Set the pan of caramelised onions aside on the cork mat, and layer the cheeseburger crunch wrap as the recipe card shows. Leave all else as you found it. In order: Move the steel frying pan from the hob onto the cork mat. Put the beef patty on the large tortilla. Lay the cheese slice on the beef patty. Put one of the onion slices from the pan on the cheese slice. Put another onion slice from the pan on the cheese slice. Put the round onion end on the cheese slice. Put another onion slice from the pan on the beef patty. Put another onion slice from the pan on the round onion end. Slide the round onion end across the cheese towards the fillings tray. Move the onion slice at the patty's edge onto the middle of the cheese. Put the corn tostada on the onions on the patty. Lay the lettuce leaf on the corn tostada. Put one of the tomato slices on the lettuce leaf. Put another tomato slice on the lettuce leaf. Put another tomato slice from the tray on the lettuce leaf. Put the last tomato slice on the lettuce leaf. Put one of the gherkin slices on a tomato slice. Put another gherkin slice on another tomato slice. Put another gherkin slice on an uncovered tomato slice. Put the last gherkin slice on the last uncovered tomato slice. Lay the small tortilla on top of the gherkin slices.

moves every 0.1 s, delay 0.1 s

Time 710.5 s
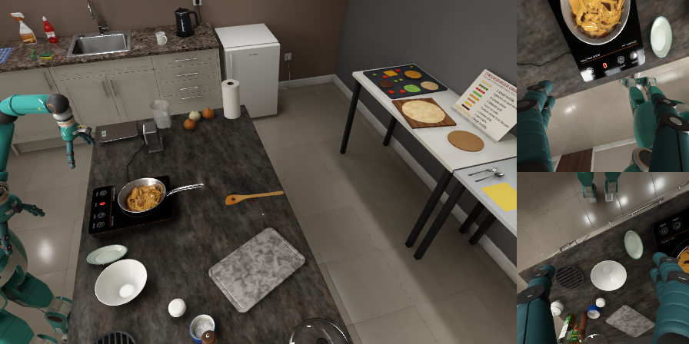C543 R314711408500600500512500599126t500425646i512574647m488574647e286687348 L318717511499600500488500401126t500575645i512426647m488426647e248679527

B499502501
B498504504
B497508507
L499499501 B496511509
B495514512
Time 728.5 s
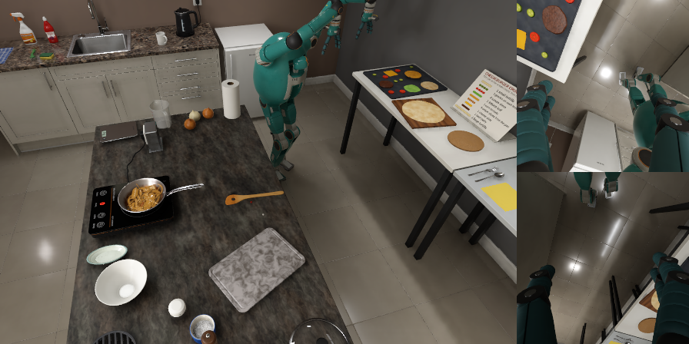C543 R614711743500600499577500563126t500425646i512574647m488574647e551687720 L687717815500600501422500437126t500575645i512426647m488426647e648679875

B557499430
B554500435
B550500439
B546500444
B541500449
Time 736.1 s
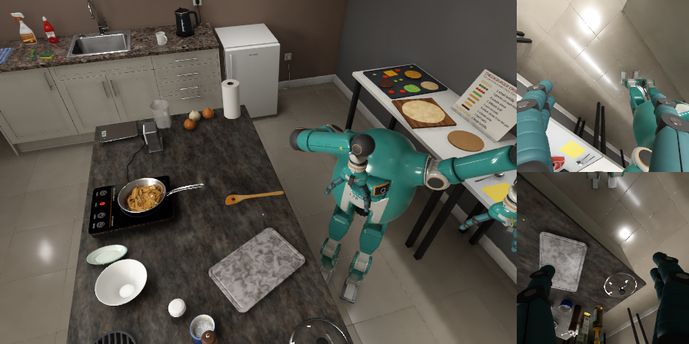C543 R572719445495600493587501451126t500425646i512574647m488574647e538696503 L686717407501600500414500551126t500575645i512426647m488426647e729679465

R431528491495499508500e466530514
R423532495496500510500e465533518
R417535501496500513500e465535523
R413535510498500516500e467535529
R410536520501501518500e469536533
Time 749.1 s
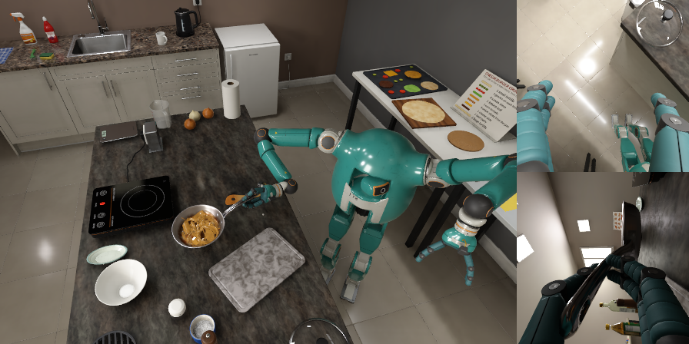C543 R490764484414487451489599494004t500491644i512512647m488512647e506753575 L649735388481593468414500551126t500575645i512426647m488426647e719682453

R543496470496490505500e502526472
R542496470496490505500e504526470
R541497469497490505500e505526469
R541496468497490505500e507524468
R540496467496490505500e509521466
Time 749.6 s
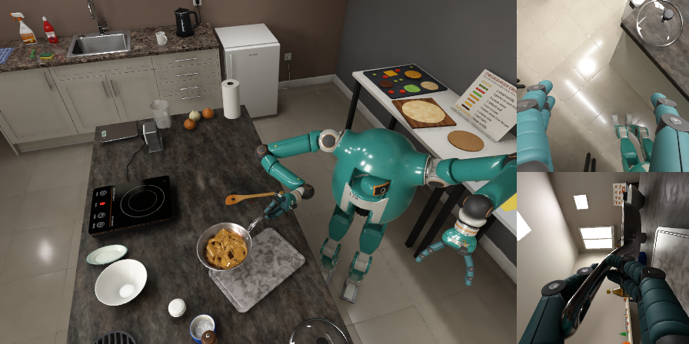C543 R513763466424487436490599492004t500491644i512512647m488512647e508766557 L649735388481593468414500550126t500575645i512426647m488426647e719682453

R539496466496490505500e510518466
R539497466496490505500e512517466
R539497465495490504500e513514466
R538497465495490504500t500526484m500468482e514512466
R537497465496490504500e515510467
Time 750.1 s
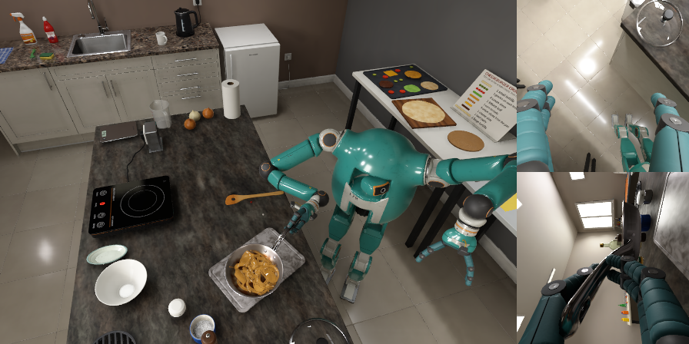C543 R535763447438487423492599490004t500491644i512512647m488512647e515774537 L649735388481593468414500551126t500575645i512426647m488426647e719682453

R537497466496491503500e517508468
R538496466495491503500e518505469
R538497465495490503500e518504471
R537498466495490503500e518503472
R531498471495492503500e516502477
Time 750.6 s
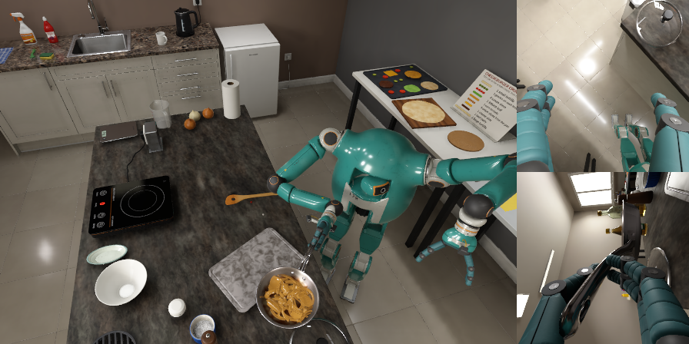C543 R557763427452487413494599489004t500491644i512512647m488512647e525776519 L649735388481593468414500551126t500575645i512426647m488426647e719682453

R524496478495494503500e513500483
R512497489495497503500e507500492
R503497498e502501499
Re500502501
R499497501493500503500
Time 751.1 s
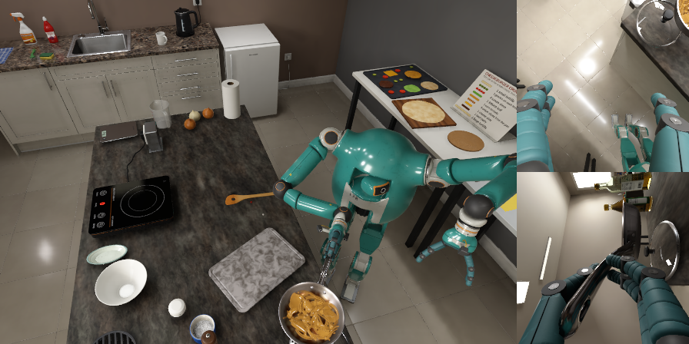C543 R566763419459487410494599488004t500491644i512512647m488512647e528776514 L649735388481593468414500551126t500575645i512426647m488426647e719682453

R500497500492500503500
R500497500
R500497501493500503500t500525485m500468481
hold
hold
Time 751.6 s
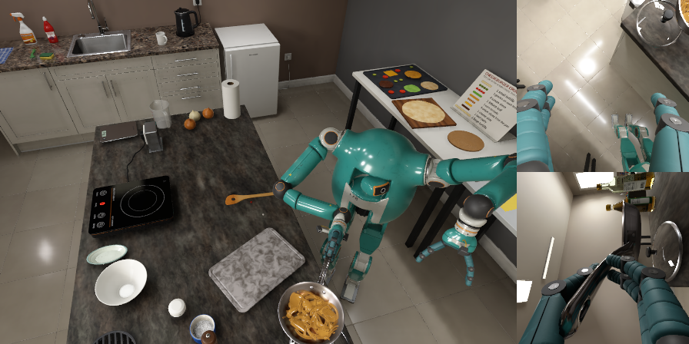C543 R566763419460484410493599486004t500491644i512512647m488512647e528776515 L649735388481593468414500551126t500575645i512426647m488426647e719682453

R500497500493501502500
hold
B499500501
B496501506
B491502512
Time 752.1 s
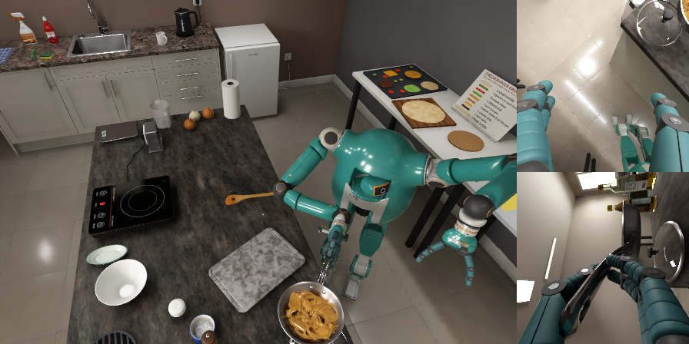C543 R566763419459483410493599484004t500491645i512512647m488512647e529777514 L649735388481593468414500550126t500575645i512426647m488426647e720682454

B485503519
B480504525
B476505531
B471506537
B467507543
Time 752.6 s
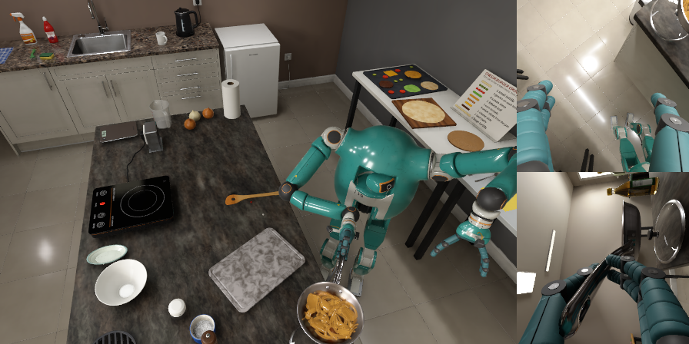C543 R581763420466483408494598484004t500491645i512512647m488512647e537777513 L666735396484593466410500543126t500575645i512426647m488426647e731682467

R501496502494499503500 B463507548
R501496502 B459508553
B455508558
B452509563
R500496502495500501500t500524486i500468482m500467480 B449509566
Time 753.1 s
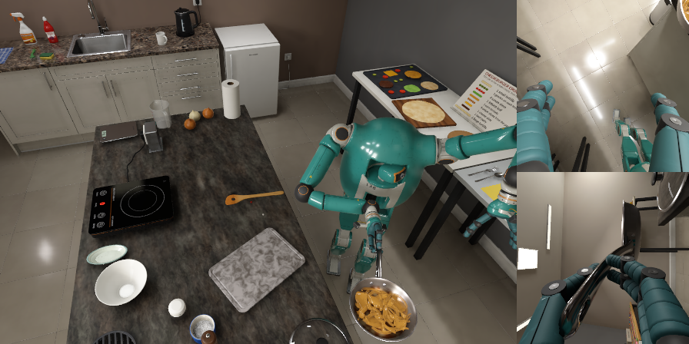C543 R622763430488482402498598482004t500491645i512512647m488512647e561777511 L710735425491593464403500523126t500575645i512426647m488426647e761682513

B446509570
B443509574
R499496502494500501500 B442510576
B440510578
R499497501494500501500 B438510581
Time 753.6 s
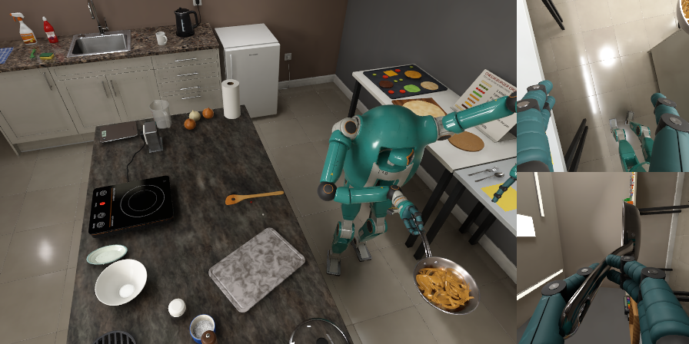C543 R670763455516483403502599483004t500491645i512512647m488512647e589777515 L756735475501593463400500495126t500575645i512426647m488426647e780682574

B436510582
B436510583
R498496501494500499500 B436510583
R498497500495500499500 B436510583
B436510582
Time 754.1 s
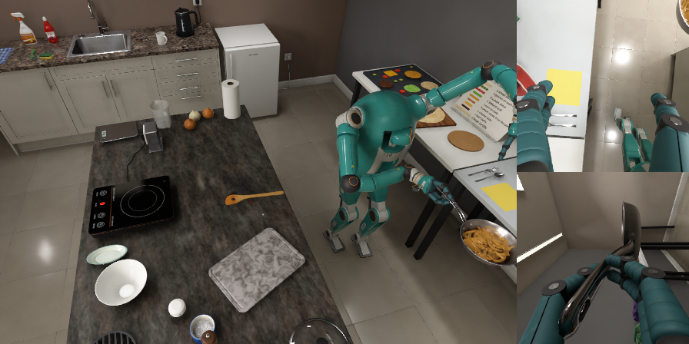C543 R710763494543483411506599484004t500491645i512512647m488512647e612776526 L787735537512593464406499467126t500575645i512426647m488426647e782682632

R499497500495500499500 B437510581
B439510580
B441510577
B442510575
R498498499496501497500 B445509572
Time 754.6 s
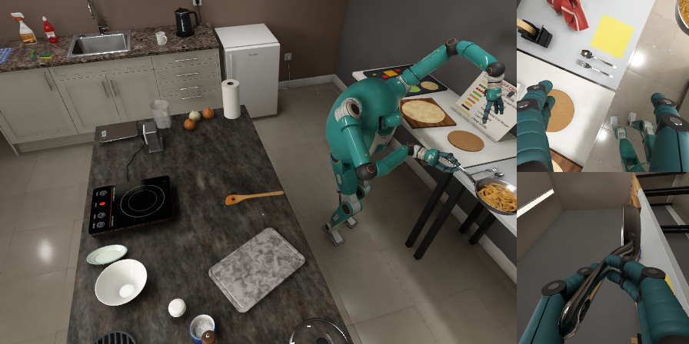C543 R738763546569484429509599486004t500491645i512512647m488512647e635776547 L798735611522593470421499439126t500575645i512426647m488426647e764682701

B447509569
R499496499496500497500 B450509564
R499497499 B454509560
Rt500523487m500467479 B457508556
R500498499497500494500 B461507551
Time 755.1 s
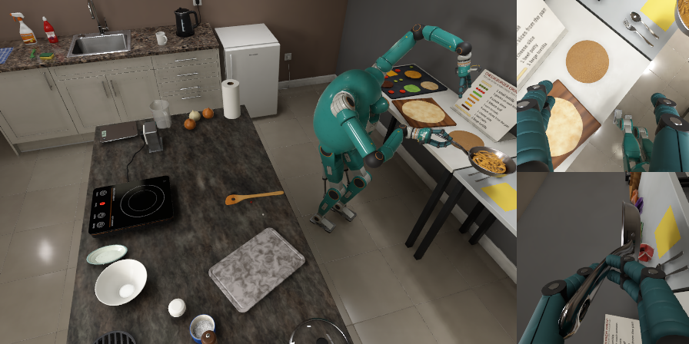C543 R749763595585486449510599489004t500491645i512512647m488512647e649776569 L790735673529593477439499421126t500575645i512426647m488426647e734682751

B465507545
R500497499498500494500 B470506540
B474505534
R501498498498501494500 B478505528
R500497498 B483504522
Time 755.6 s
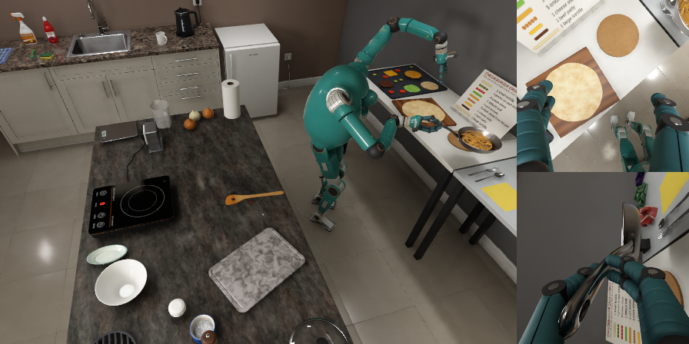C543 R749763627592485464513599492004t500491645i512512647m488512647e655776585 L776735712533593482453500412126t500575645i512426647m488426647e708682779

R500496499498501493500 B488503516
R500497499499500493500 B493502510
R500498498499500493500
hold
hold
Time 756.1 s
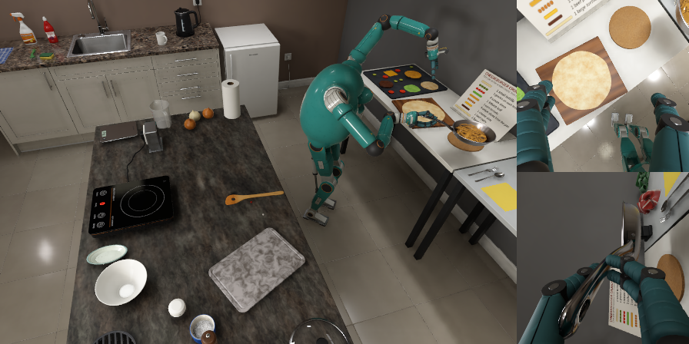C543 R747763638593483468515599494004t500491645i512512647m488512647e656777591 L770735723534593484458500409126t500575645i512426647m488426647e699682786

hold
hold
R508507511498499495500
R518517520498497495500
R525524529499495495500
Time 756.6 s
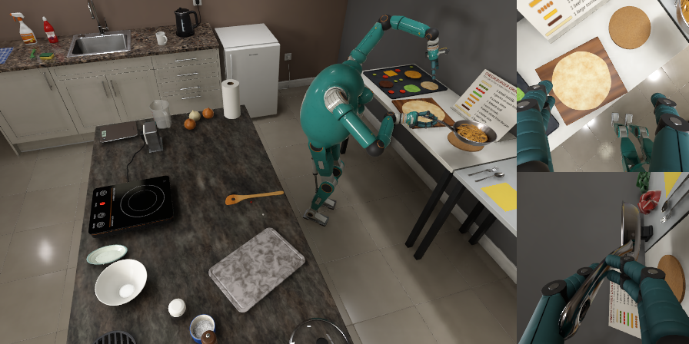C543 R750766640594483469515599494004t500491645i512512647m488512647e658779595 L770735723534593484458500409126t500575645i512426647m488426647e699682786

R528525532498495494500
R528527534498494494500
R528527534499494495500
R528527533499495495500e517503533
R527527532498495495500e515502534
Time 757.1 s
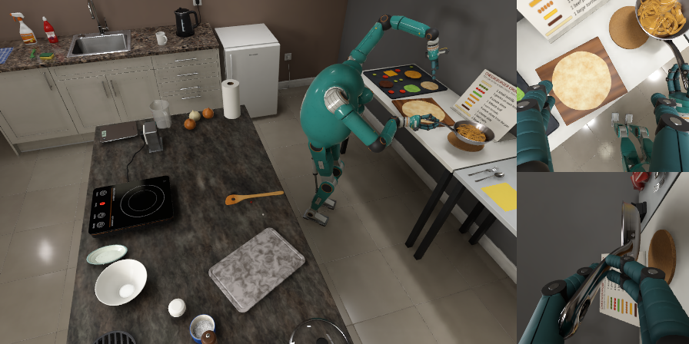C543 R764780656596484478516599495004t500491645i512512647m488512647e665783609 L770735723534593484458500409126t500575645i512426647m488426647e699682786

R522524525498496495500
R515520518499497494500
R507519509t500522488i500468481m500466479
R502520504499500495500
R500516500
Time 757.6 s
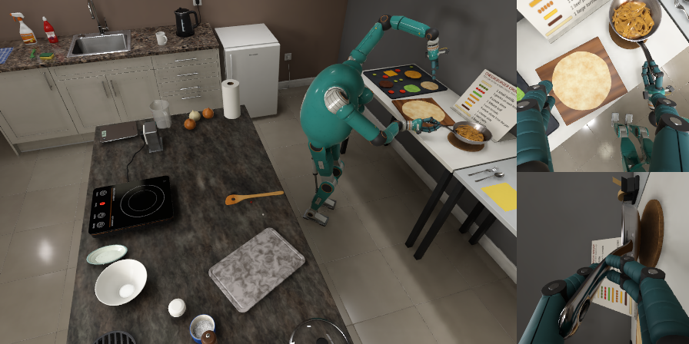C543 R775794669597483485516599496004t500491645i512512647m488512647e670785624 L771735723534593484458500409126t500575645i512426647m488426647e699682786

R499509499499500496500
R499504499500500497500
R499504499500501498500
R499503500500500499500
R499503499500500500500
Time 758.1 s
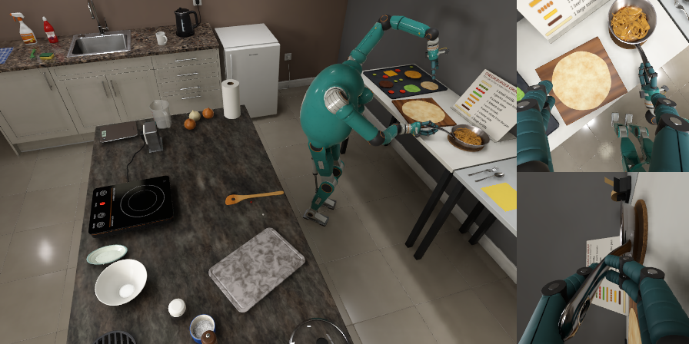C543 R775801669598485485514599497003t500490645i512510646m488510646e669787626 L770735723534593484458500409126t500575645i512426647m488426647e699682786

R499501499500500500500t500525486i500471482m500470480
hold
Rt500527485i500474484m500472482
R500500500
hold
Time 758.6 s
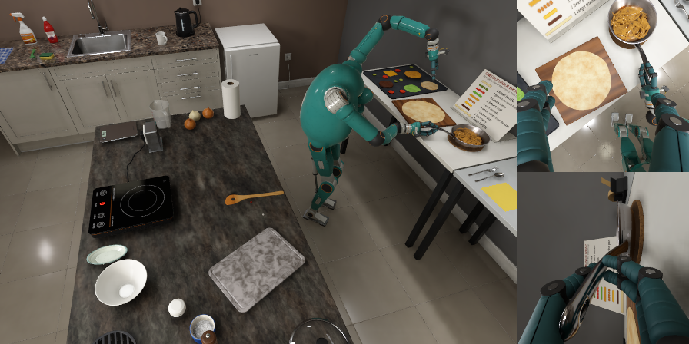C543 R775801669598487485512599497002t500488646i512508645m488508645e669787625 L770735723534593484458500409126t500575645i512426647m488426647e699682786

R500501500501500504500t500521490i500480489m500479488
Rt500507497i500493497m500492497
Rt500499500i500501500m500501500
Rt500498500i500503500m500503500
Rt500498499i500505500m500505500
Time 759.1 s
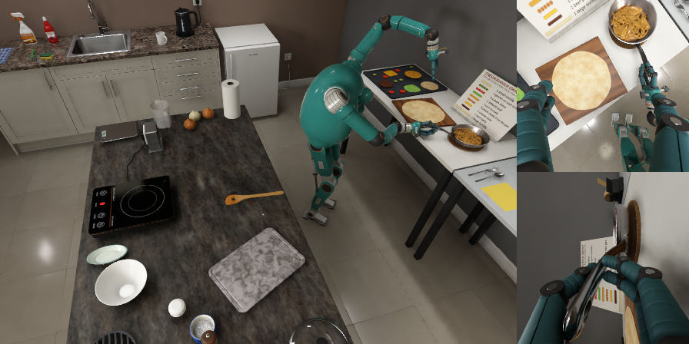C543 R775802669598491485508600498003t500486646i512507645m488507645e669787625 L770735723534593484458500409126t500575645i512426647m488426647e699682786

Rt500498499i500506500m500506500
R500500500t500490499i500513501m500513501
Rt500484498i500516501m500516501
Rt500484498m500514501
Rt500488499i500508501
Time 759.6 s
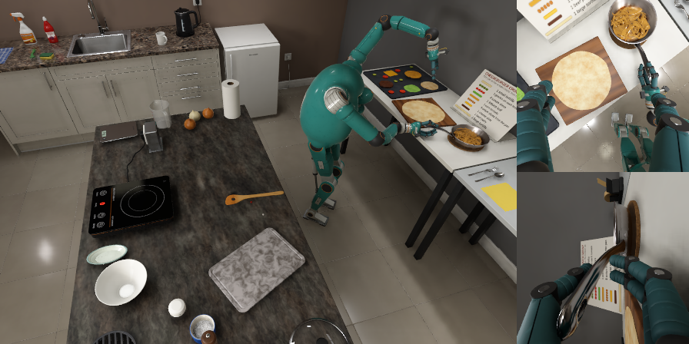C543 R775802669598491485508600498027t500475646i512520646m488519646e669787625 L770735723534593484458500409126t500575645i512426647m488426647e699682786

Rt500496500
Rt500503501
Rt500505501i500501500
Rt500505501 L500500500
hold
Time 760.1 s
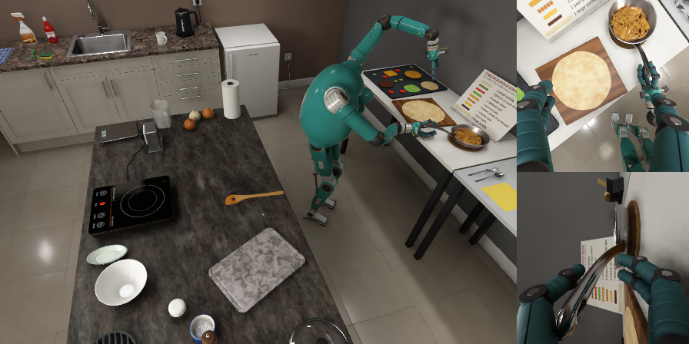C543 R775802669598491485509600498042t500468645i512527647m488528646e669787625 L770735723534593484458500409126t500575645i512426647m488426647e699682786

hold
hold
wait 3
R498499500 L501501500
R490498501 L508506499500500499500e505504499
R481497503 L516511498499500498500e510508498
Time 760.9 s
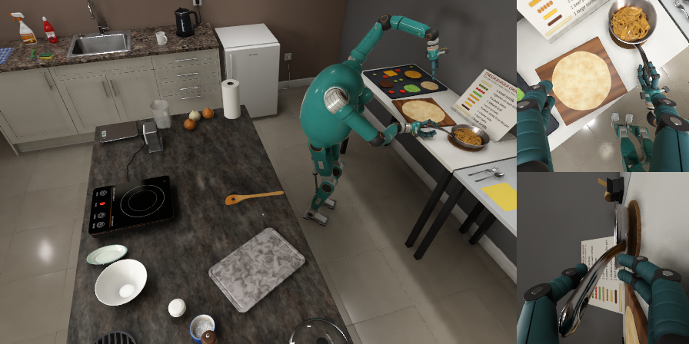C543 R774801669598491485509600498040t500471646i512528647m488528646e669787624 L771735723534593484458500409126t500575645i512426647m488426647e699682786

R476496504 L520515497498500497500e511509498
R474494504 L520515497498500497500
R470494505 L520514498499499497500
R466495505 L520516498499499497500e511507493
R463493503e488507487 L519515497499500497500e512511496
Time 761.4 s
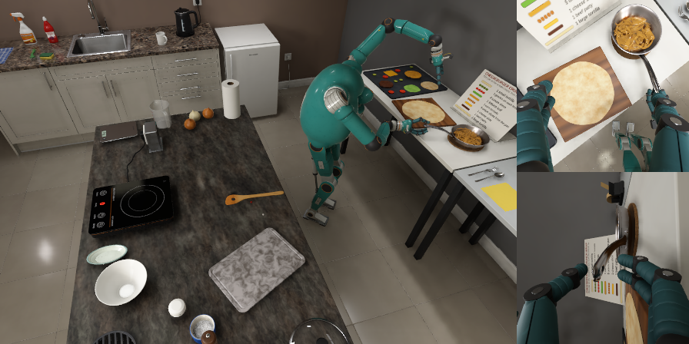C543 R759799672598491485509600498040t500471646i512528647m488528646e663791619 L782743722539591482459500409126t500575645i512426647m488426647e705686783

R462490498500501501500e487504484 L517513498499500497500
R469484481502504508500e487499477 L510506499499500498500
R476481464505506516500e488493471
R482479455506507519500e491488469
R485478454506507519500e493484471
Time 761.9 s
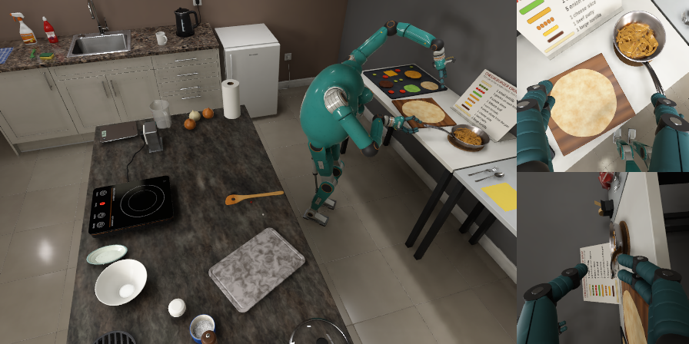C543 R741790658597512477488599504040t500471646i512528647m488528646e655790603 L788748721541589481458500409126t500575645i512426647m488426647e708689782

R486479454505507519500
R485478453505507518500
R483481453506507519500
R481482454506508519500
R478484455506508518500
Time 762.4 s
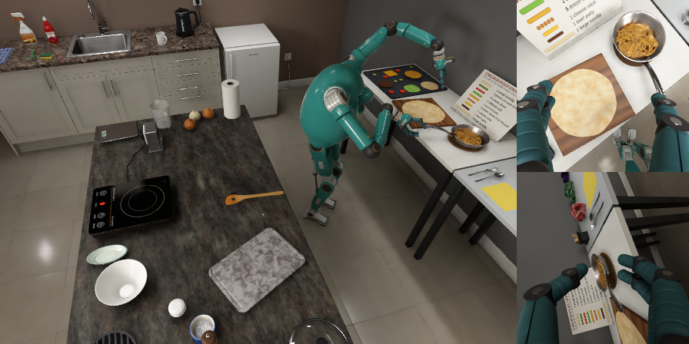C543 R732780632582548468456588519040t500471646i512528647m488528646e652779589 L788748721541589481458500409126t500575645i512426647m488426647e708689782

R476486456507509516500 L501500500
R473488456510512513500
R471491457512515510500e482484479
R469494459512516508500e476473472
R467494460512515508500e469465468
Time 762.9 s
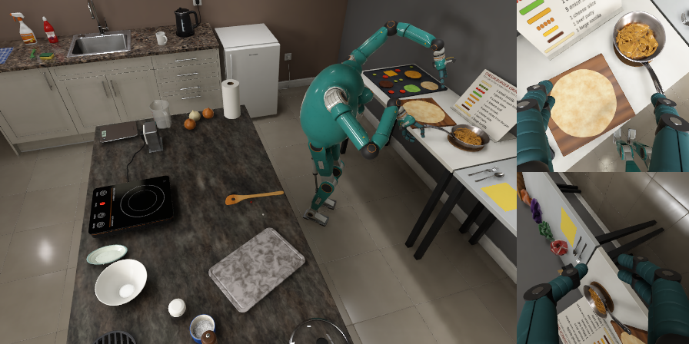C543 R718775610562570464445571543040t500471646i512528647m488528646e645772579 L788748721541589481458500409126t500575645i512426647m488426647e708689781

R465495460512515508500e461462469
R464496461511515508500e456459473
R464497461511515508500e451456478
R464498461512515508500e448456484
R465497461513515508500e450464491
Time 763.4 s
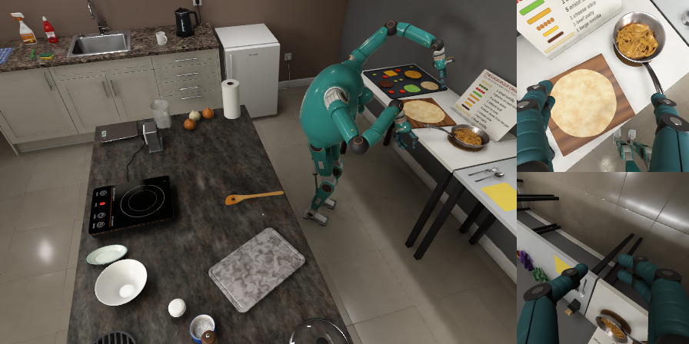C543 R698773588541585466452551571040t500471646i512528647m488528646e622750564 L788748721541589481458500409126t500575645i512426647m488426647e708689782

R465497462512514508500
R470497468510512506500
R478498476507509505500
R488499486504505503500
hold
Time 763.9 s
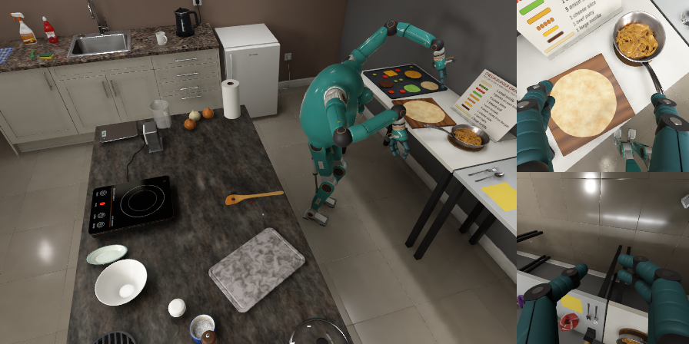C543 R681772571524594476466531589040t500471646i512528647m488528646e599736562 L788748721541589481458500409126t500575645i512426647m488426647e708689781

hold
hold
hold
B504502506
B510507517
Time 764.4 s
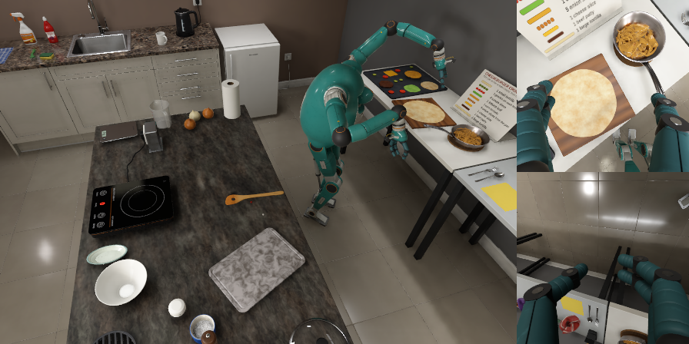C543 R682772571524594476466531589040t500471646i512528647m488528646e600736562 L788747722542589481459500409126t500575645i512426647m488426647e709689782

B517513530
B523518541
L503502502 B528522551
B532526559
B535530566
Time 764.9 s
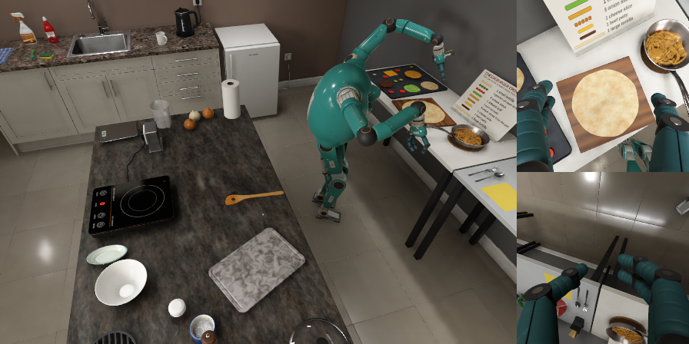C543 R719772586527594481451531582040t500471646i512528647m488528646e640736564 L798748753544589489475500403126t500575645i512426647m488426647e710689799

B538532572
B539533574
B539534575
B539533574
B538531571
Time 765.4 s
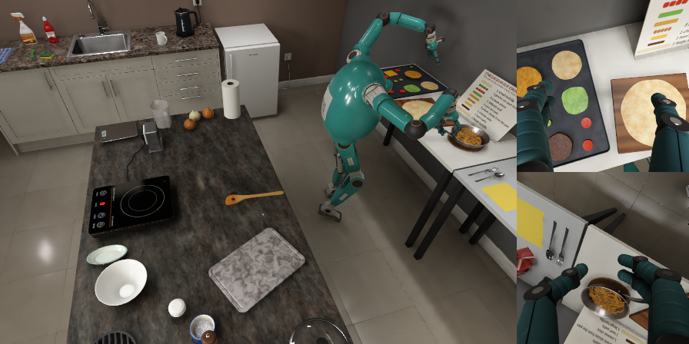C543 R769772622531594488432531566040t500471646i512528647m488528646e692736577 L803748803545589500500500400126t500575645i512426647m488426647e706689822

B535529566
B531526559
B526522550
R498499499 B521517539
B516512529
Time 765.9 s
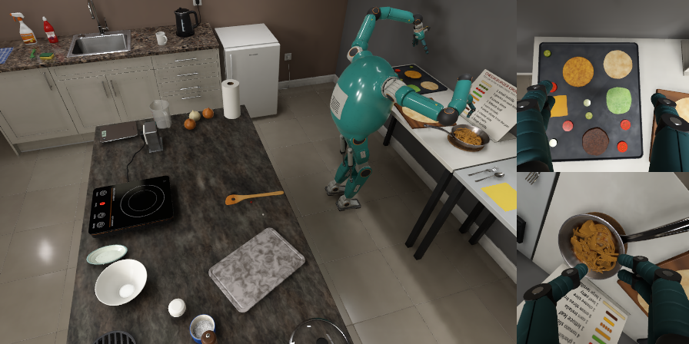C543 R804772664533594495419531549040t500471646i512528647m488528646e742736604 L797748848544589510523500403126t500575645i512426647m488426647e697689846

B510507517
hold
hold
hold
hold
